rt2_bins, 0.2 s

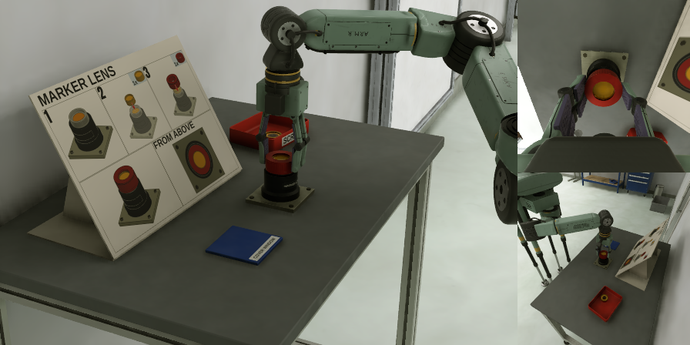R 701 -1 85, 0 0 -100, 98 19 0, 56. Camera -95 1256 727, 51 -76 -41, -83 -56 0

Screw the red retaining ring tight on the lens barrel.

0 128 128 128 128 128 128 114
